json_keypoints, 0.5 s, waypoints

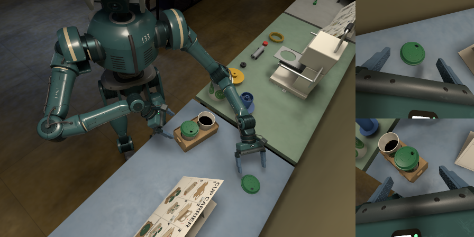R 379 76 964, 28 63 -73, 91 -40 0, 110. L 669 359 865, 78 -13 -62, -16 -99 1, 110. Base. Camera 824 -141 1769, -48 27 -83, 40 92 6
{"right": {"points": [345.5, 0.5, 1051.0, 319.3, 102.0, 963.7, 437.8, 49.7, 963.6]}, "left": {"points": [575.8, 374.9, 939.2, 658.6, 295.2, 865.4, 679.2, 423.6, 864.6]}, "base": [0.0, 0.0, 0.000]}

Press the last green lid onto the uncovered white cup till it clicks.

{"right": {"points": [345.8, 0.6, 1050.6, 319.5, 102.1, 963.4, 438.1, 49.8, 963.1]}, "left": {"points": [621.9, 351.2, 907.5, 714.4, 287.7, 829.8, 712.1, 417.7, 829.6]}}
